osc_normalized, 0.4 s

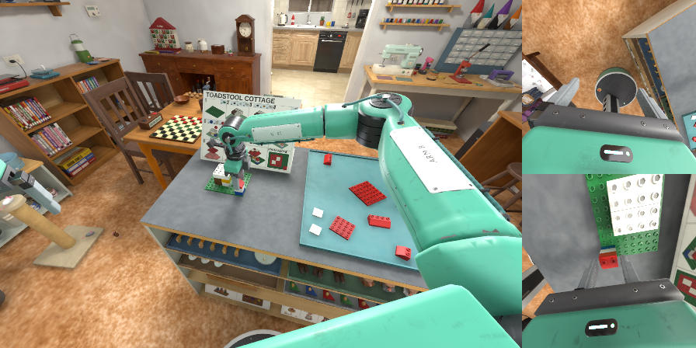R 629 -44 65, 0 0 -100, 90 -44 0, 43. L 416 380 265, -1 0 -100, 39 -92 0, 110. Base. Camera 136 -16 560, 71 -16 -68, -22 -98 0

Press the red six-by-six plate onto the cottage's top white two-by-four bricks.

[-0.006, -0.015, 0.118, 0.000, 0.000, 0.000, 0.23, 0.000, 0.000, 0.000, 0.000, 0.000, 0.000, -1.00, 0.000, 0.000, 0.000]
